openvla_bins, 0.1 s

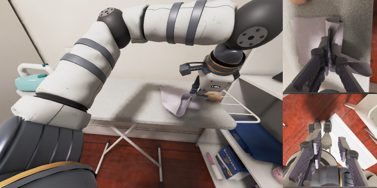R 238 52 -12, 0 83 56, 64 43 -64, 30. L 201 5 349, 12 49 87, -23 86 -45, 2. Camera 1162, 0 -83 -55

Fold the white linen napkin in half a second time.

128 128 128 128 128 128 64 130 121 136 122 127 130 0
